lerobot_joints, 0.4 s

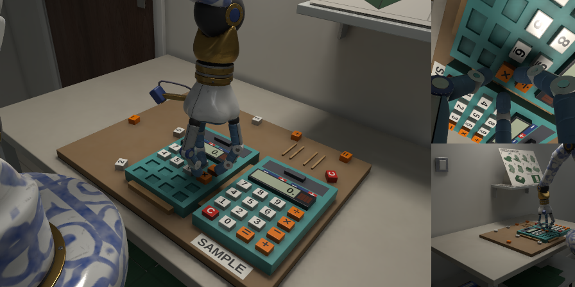R joints -28 30 -31 122 17 42 -14, 409 -7 876, -14 -7 -99, 99 -1 -14, 28, tips 0 -22 146, 19 11 147, -19 11 146. Torso joints 534. Base. Camera 17 -328 1252, 66 51 -55, 64 -77 5
{"j1.pos": -28.1, "j2.pos": 30.0, "j3.pos": -31.4, "j4.pos": 121.6, "j5.pos": 16.7, "j6.pos": 41.8, "j7.pos": -13.8, "grip.pos": 20, "thumb_x.pos": 0.0, "thumb_y.pos": -21.8, "thumb_z.pos": 146.4, "index_x.pos": 19.5, "index_y.pos": 10.9, "index_z.pos": 146.6, "middle_x.pos": -18.7, "middle_y.pos": 11.2, "middle_z.pos": 146.4, "t1.pos": 533.8, "forward.pos": 0.0, "left.pos": 0.0, "turn_left.pos": 0.0}

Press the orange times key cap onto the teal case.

{"j1.pos": -19.7, "j2.pos": 25.6, "j3.pos": -26.7, "j4.pos": 131.2, "j5.pos": 23.6, "j6.pos": 28.4, "j7.pos": -25.3, "grip.pos": 20, "thumb_x.pos": 0.0, "thumb_y.pos": -21.4, "thumb_z.pos": 146.2, "index_x.pos": 19.2, "index_y.pos": 10.5, "index_z.pos": 146.2, "middle_x.pos": -18.9, "middle_y.pos": 11.3, "middle_z.pos": 146.5, "t1.pos": 533.7, "forward.pos": 0.0, "left.pos": 0.1, "turn_left.pos": 0.0}
